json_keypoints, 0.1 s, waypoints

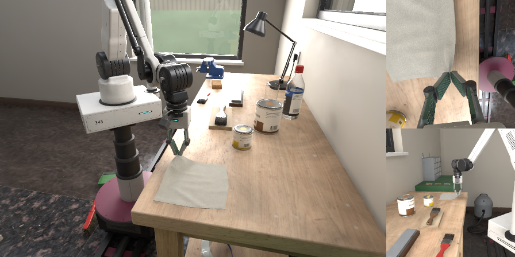R 628 56 50, 0 0 -100, -61 -79 0, 3. Base. Camera 1225 -218 479, -78 43 -46, 48 87 0
{"arm": {"points": [628.1, 55.7, 169.6, 634.8, 64.8, 49.6, 620.8, 46.8, 49.6]}, "base": [0.0, 0.0, 0.000]}

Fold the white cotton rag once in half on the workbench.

{"arm": {"points": [661.1, 94.9, 209.6, 666.9, 102.6, 89.6, 654.6, 86.8, 89.6]}, "base": [-0.2, 0.2, 0.000]}
